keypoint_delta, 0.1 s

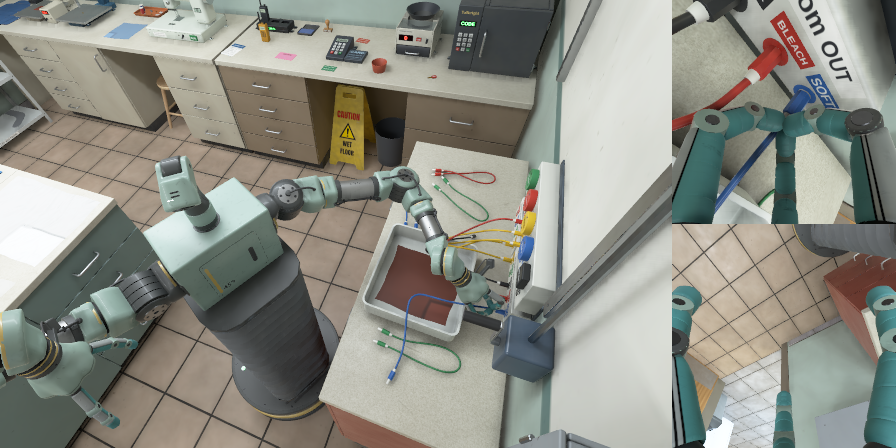R -509 691 170, 1 100 0, 99 -1 11, 142, tips 0 -82 147, 71 41 147, -71 41 147. L 384 1025 439, 65 69 -31, 61 -72 -33, 1, tips 0 8 130, 7 -3 136, -9 -3 135. Base. Camera 1132, -6 79 61, 100 8 0

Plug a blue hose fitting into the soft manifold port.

R502500499500500500500501500 L511500495500500502505494498t500496497i483509487m517507488 B500500500
